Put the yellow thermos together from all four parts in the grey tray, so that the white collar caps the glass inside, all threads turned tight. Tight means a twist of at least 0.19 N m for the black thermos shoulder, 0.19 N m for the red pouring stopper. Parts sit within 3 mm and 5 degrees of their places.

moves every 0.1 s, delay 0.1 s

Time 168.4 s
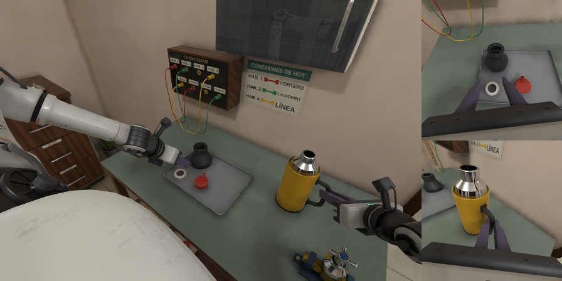C537 R590622345495557582600501505013e598574215 L471630387528581552589500454061e402528323 E548537

L498502500
hold
hold
L500505501
L501511500
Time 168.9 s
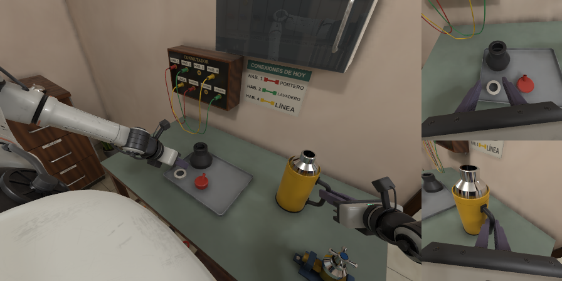C537 R590622345495557582600501505013e598574215 L470632387527581552589500454061e402529323 E548537

L501519500
L500525500
L500524500
L500519500500499500460
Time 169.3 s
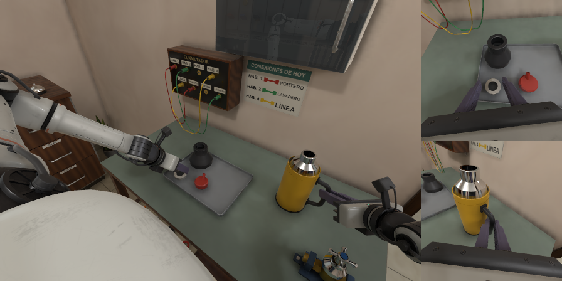C537 R590622345495557582600501505013e598574215 L470640388527581553589500454061e404534326 E548537

L500512500500499500460
L500507500500500500460
L500503499500500500460
L500503499500500500490
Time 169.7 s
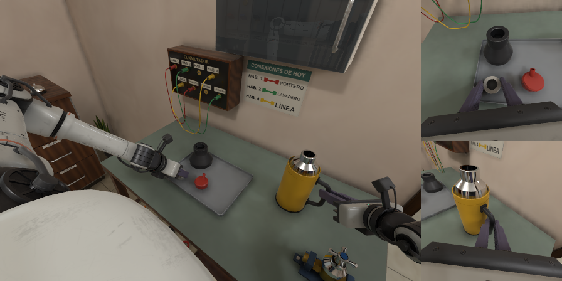C537 R590622345496557582600500505013e598574215 L470645388527580553589500455050e405537328 E548537

L500503499499500500490
L500503499499500501490
hold
hold
